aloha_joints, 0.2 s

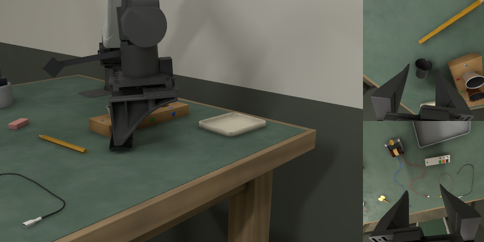R joints 0 24 74 81 90 1, 400 -296 127, 3 1 -100, 2 100 1, 75. L joints 28 39 72 68 93 84, 426 62 28, 4 4 -100, -82 57 -1, 64. Camera 998 -303 248, -72 63 -29, 66 75 0
[0.496, 0.686, 1.263, 1.180, 1.622, 1.461, 0.86, 0.004, 0.416, 1.293, 1.407, 1.563, 0.024, 1.00]

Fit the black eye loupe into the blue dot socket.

[0.558, 0.674, 1.267, 1.189, 1.759, 1.524, 0.85, 0.004, 0.416, 1.293, 1.407, 1.563, 0.024, 1.00]
